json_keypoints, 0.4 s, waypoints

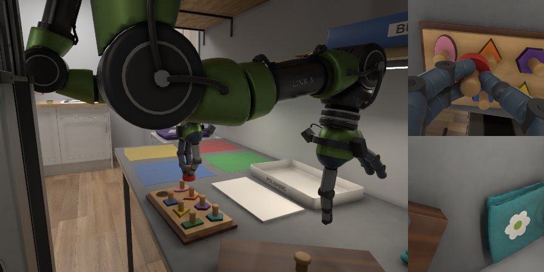R 482 -221 947, 48 0 -88, 88 0 48, 126, tips 0 -75 146, 12 74 147, -12 74 147. L 297 147 903, -1 2 -100, 7 -100 -2, 4, tips 0 10 145, 12 -9 146, -12 -12 146. Base. Camera 26 -508 1147, 43 88 -20, 90 -43 1
{"right": {"points": [424.4, -220.9, 1052.4, 417.6, -221.0, 912.1, 545.9, -221.0, 981.9], "thumb": [0.0, -74.8, 145.6], "index": [11.5, 73.6, 146.7], "middle": [-11.5, 73.6, 146.7]}, "left": {"points": [297.3, 144.3, 1023.4, 297.5, 135.4, 903.2, 295.7, 159.0, 903.8], "thumb": [0.0, 9.9, 145.3], "index": [11.5, -9.4, 146.5], "middle": [-11.5, -12.4, 146.2]}, "base": [0.0, 0.0, 0.000]}

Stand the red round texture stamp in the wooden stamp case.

{"right": {"points": [424.4, -221.1, 1052.3, 417.7, -221.2, 911.9, 545.9, -221.2, 981.9]}, "left": {"points": [232.4, 177.0, 1010.2, 231.5, 172.1, 889.9, 229.8, 192.0, 890.7], "thumb": [0.0, 3.5, 142.9], "index": [11.5, -5.4, 145.1], "middle": [-11.5, -5.1, 143.4]}}
